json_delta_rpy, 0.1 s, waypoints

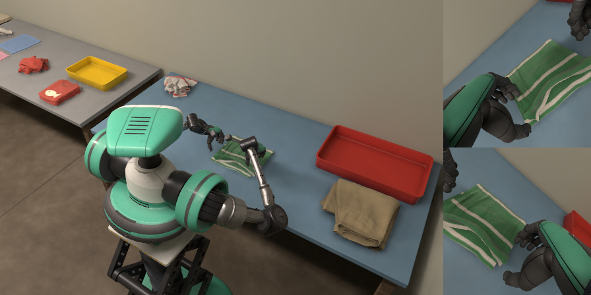R 533 -102 127, -1 7 -100, 99 11 -1, 54, tips 15 12 124, 21 81 125, 4 82 125, -13 83 121, -28 82 109. L 529 92 125, -1 -7 -100, -99 16 0, 54, tips 15 -12 124, 21 -82 126, 4 -81 126, -13 -82 122, -27 -84 109. Base. Camera -497 -650 1296, 60 41 -68, 55 -84 -3

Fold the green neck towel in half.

{"right": {"position": {"x": 18.1, "y": 1.5, "z": -28.9}, "rotation": {"roll": 0.0, "pitch": 0.2, "yaw": -0.8}, "grip": 0.58, "thumb": {"thumb_x": 0.1, "thumb_y": -0.8, "thumb_z": 0.0}, "index": {"index_x": 0.0, "index_y": 0.6, "index_z": 0.0}, "middle": {"middle_x": 0.0, "middle_y": 0.5, "middle_z": 0.0}, "ring": {"ring_x": 0.0, "ring_y": 0.6, "ring_z": 0.0}, "little": {"little_x": 0.0, "little_y": 2.4, "little_z": 0.0}}, "left": {"position": {"x": 16.5, "y": 0.0, "z": -28.0}, "rotation": {"roll": -0.1, "pitch": 0.2, "yaw": 1.1}, "grip": 0.58, "thumb": {"thumb_x": 0.1, "thumb_y": 1.1, "thumb_z": 0.0}, "index": {"index_x": 0.0, "index_y": -0.8, "index_z": 0.0}, "middle": {"middle_x": 0.0, "middle_y": -0.7, "middle_z": -0.1}, "ring": {"ring_x": 0.0, "ring_y": -0.8, "ring_z": 0.0}, "little": {"little_x": 0.1, "little_y": -0.5, "little_z": -0.1}}, "base": {"forward": 0.0, "left": -0.1, "turn_left": 0.0}}
